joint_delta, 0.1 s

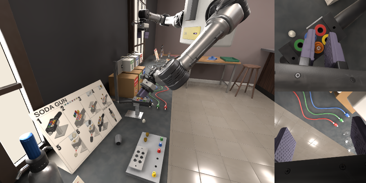R joints 25 93 -17 134 -83 91 16, 326 -402 510, 4 3 -100, 47 -88 -1, 94. L joints 48 20 -105 106 5 -100 -58, 398 68 166, 64 27 -72, 39 -92 0, 19. Torso joints 636. Base. Camera 517 824 549, -11 -90 -42, -99 11 1

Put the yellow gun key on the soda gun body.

L503502502507503495498500 B500500500
